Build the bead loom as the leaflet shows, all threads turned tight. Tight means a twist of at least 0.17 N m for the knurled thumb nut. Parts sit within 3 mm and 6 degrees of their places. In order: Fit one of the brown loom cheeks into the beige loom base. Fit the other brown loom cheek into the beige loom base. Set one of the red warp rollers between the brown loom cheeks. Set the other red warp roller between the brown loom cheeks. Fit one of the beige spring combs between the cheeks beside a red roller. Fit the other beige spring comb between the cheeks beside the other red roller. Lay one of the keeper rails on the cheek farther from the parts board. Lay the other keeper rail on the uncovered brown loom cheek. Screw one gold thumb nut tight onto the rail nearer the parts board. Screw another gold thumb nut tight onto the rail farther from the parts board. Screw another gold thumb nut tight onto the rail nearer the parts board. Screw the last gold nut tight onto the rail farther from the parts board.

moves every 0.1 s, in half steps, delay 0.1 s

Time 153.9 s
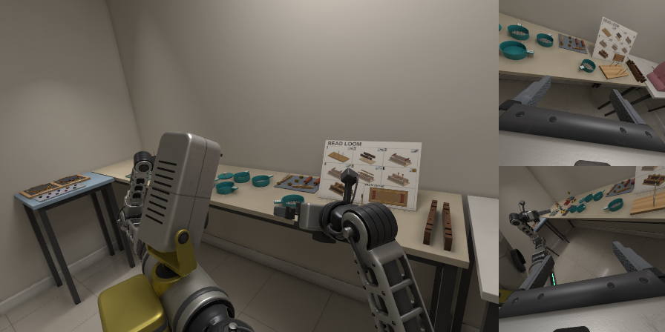C518 R518575384467535588592533521110e544621304 L439580494576543550561482423110e364618481

hold
R500496500 L500498500
R500490500e500490500 L500490500e500490500
R500482500e500480500 L500480500e500480500
R500472500e500472500 L500472500e500472500
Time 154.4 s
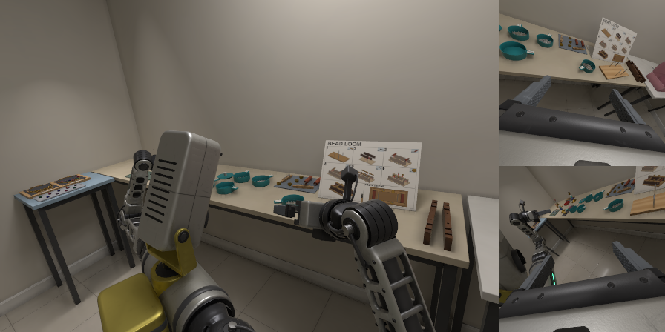C518 R518573384467535588592533521110e544618304 L439577494576543550561482423110e364616481

R500462500e502464502 L500464500e502464500
R500454500e502456502 L500454500e502456502
R500454500e502456502 L500452500e502454502
R500460500e502460502 L500458500e502458500
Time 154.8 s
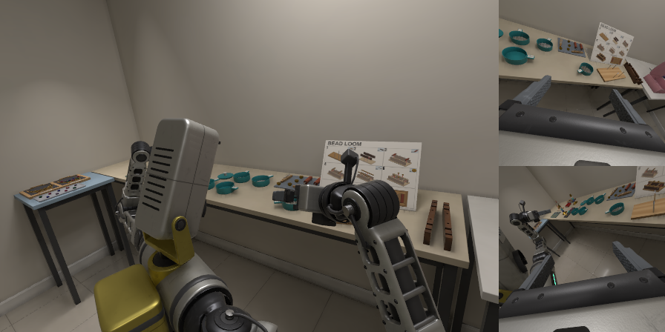C518 R518564384467535588592533521110e544609305 L438568494576543550561482423110e364607482

R500462500e500462500 L500462500e500462500
R500462500e500462500 L500462500e500462500
R500462500e500462500 L500464500e500464500
R500464500e500464500 L500464500e500464500
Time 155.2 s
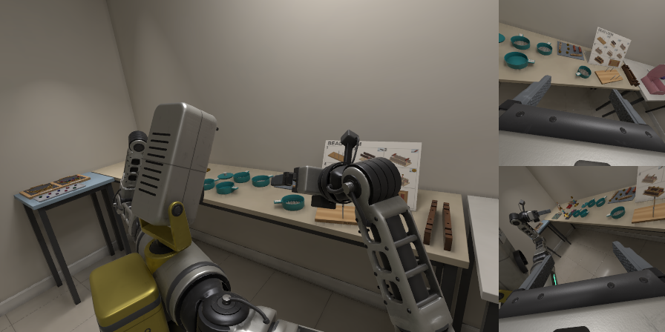C518 R518555384467535588592533521110e545601305 L438559494575543550561482423110e364598482

R500464500e500464500 L500464500e500464500
R500468500e498468498 L500468500e498468500
R500468500e498468498 L500468500e498468500
R500464500e500464500 L500464500e500464500
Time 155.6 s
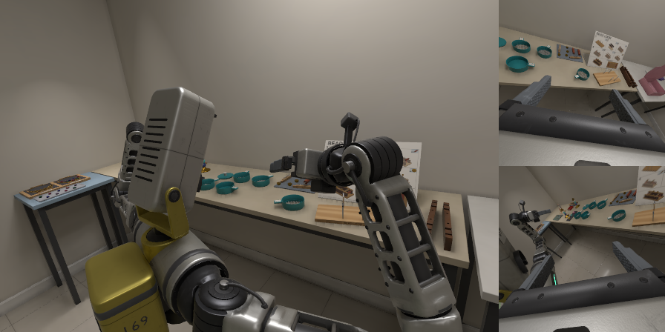C518 R518549384467535588592533521110e544595305 L438553494575543550561482423110e364593482

R500462500e500462500 L500462500e500462500
R500462500e500462500 L500464500e500462500
R500466500e500466500 L500466500e500466500
R500470500e500470500 L500470500e502468498
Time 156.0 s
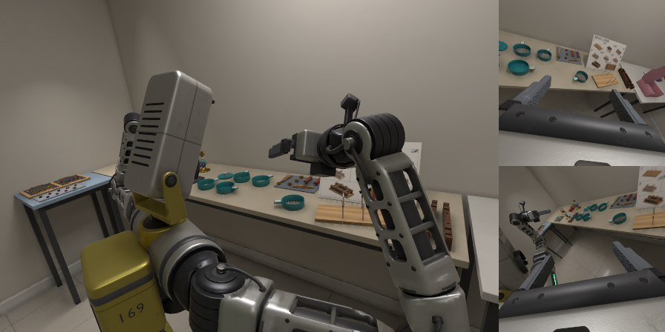C518 R518540384467535588592533521110e544585305 L438544494575543550561482423110e364583482

R500466500e500466500 L500464500e500464500
R500462500e500464500 L500462500e500462500
R500460500e500462500 L500462500e500462500
R500460500e498460498 L500460500e500462500
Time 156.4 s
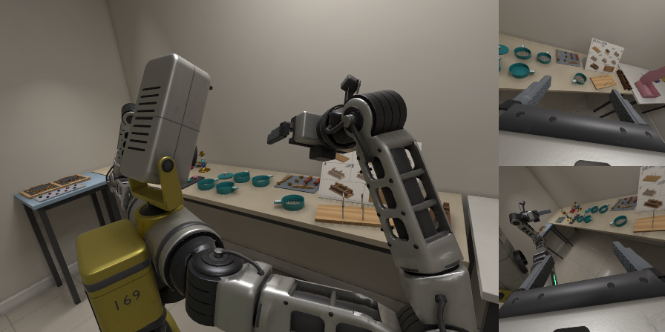C518 R518532384467535588592533521110e545577305 L438536494576543550561482423110e364575482

R500458500e500456500 L500456500e500456500
R500460500e500460500 L500460500e500458500
R500464500e500464500 L500466500e498464500
R500468500e500468500 L500468500e500468500
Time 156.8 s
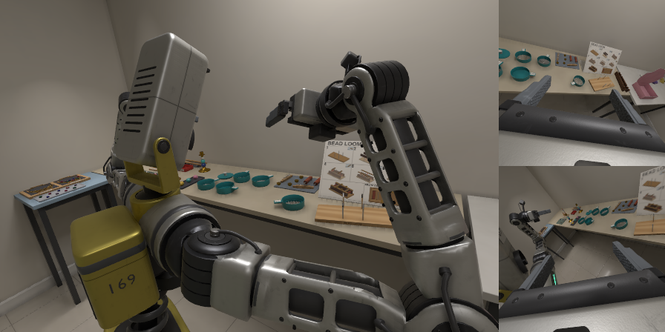C518 R518523384467535588592533521110e544569305 L438527494575543550561482423110e364566482

R500470500e500470500 L500470500e500470500
R500470500e500470500 L500470500e500470498
R500470500e498468498 L500470500e498470498
R500474500e495470493 L500474500e496472497
